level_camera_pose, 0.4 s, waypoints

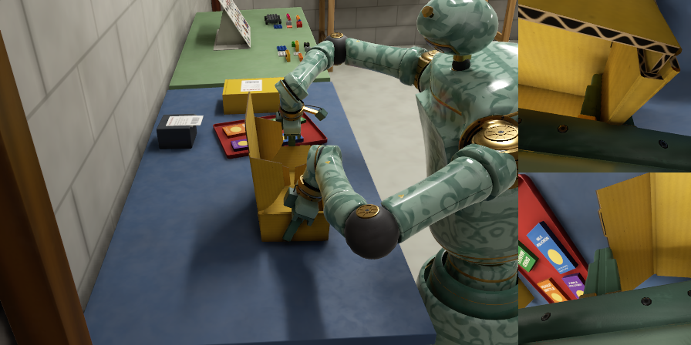R 65 689 1382, 1 93 37, -3 37 -93, 0. L 35 746 1009, -41 91 1, -3 0 -100, 10. Base. Camera 768, -2 50 87, 100 5 0
R516672595501593537497537407000 L509687502459591501497500400010 B500500500

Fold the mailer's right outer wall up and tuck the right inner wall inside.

R516681605500599515497515401000 L508688503457590501498500400009
